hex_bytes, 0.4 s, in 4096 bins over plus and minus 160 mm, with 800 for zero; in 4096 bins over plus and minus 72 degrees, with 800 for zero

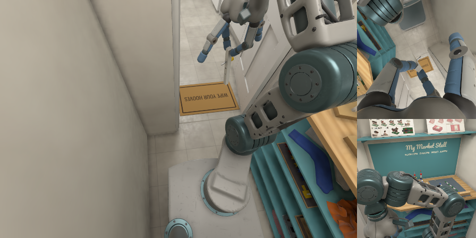R 158 303 422, 0 100 0, -47 0 89, 10, tips 0 -15 157, 104 0 152, 0 14 157, -104 0 152. Base. Camera 673, 0 87 50, 100 0 0

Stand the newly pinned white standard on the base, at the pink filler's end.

7F67FB7FD800800800FFF8008008008008008008008008008008008009ED7E673E
